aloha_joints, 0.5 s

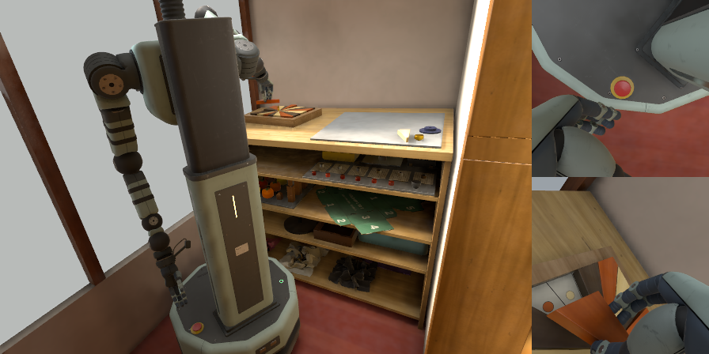R joints 125 -6 -57 118 -26 11 37, 414 -501 911, -1 -1 -100, 55 -84 1, 27, tips 12 19 104, 20 59 105, 5 57 105, -9 36 46. L joints 25 3 6 56 4 1 -5, -79 202 418, -92 0 -39, -39 -1 92, 81, tips 13 10 103, 18 -89 104, 3 -90 105, -11 -90 102. Torso joints 690. Base. Camera -874 279 1144, 80 -45 -40, -53 -84 -10
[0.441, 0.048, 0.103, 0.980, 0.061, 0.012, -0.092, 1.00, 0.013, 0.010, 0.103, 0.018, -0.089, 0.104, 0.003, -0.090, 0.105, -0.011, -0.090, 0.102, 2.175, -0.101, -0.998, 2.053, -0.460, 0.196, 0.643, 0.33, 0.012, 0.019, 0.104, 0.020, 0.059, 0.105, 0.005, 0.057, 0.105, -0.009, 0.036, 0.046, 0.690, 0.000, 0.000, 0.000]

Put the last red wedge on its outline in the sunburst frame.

[0.439, 0.048, 0.103, 0.977, 0.061, 0.012, -0.092, 1.00, 0.013, 0.010, 0.103, 0.018, -0.089, 0.104, 0.003, -0.089, 0.105, -0.011, -0.090, 0.102, 2.080, -0.095, -0.913, 1.921, -0.438, 0.220, 0.664, 0.14, 0.013, 0.030, 0.102, 0.019, 0.051, 0.104, 0.005, 0.052, 0.103, -0.009, 0.036, 0.047, 0.691, 0.000, 0.000, 0.000]
